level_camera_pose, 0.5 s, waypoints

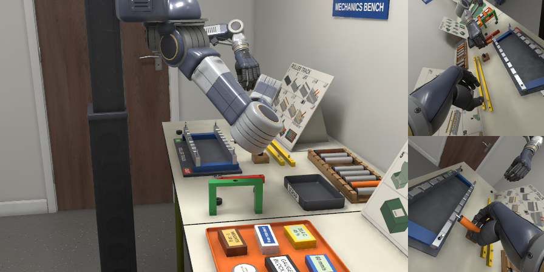R 139 418 1417, -2 99 16, -15 -16 98, 15, tips 16 31 124, 21 61 126, 4 60 125, -12 58 122, -27 57 110. L 147 307 1739, 0 100 0, -31 0 95, 26, tips 15 -26 125, 21 -67 126, 4 -67 125, -13 -68 122, -27 -69 109. Base. Camera 511, 0 28 96, 100 2 0
R535604604498599516485484598015t500500500i500500500m500500500r500500500l500500500 L537577685500600500469500595026t500500500i500500500m500500500r500500500l500500500 B500500500

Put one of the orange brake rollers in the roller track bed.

R508605601497599516483484597000t499516495i500491497m500495498r500498499
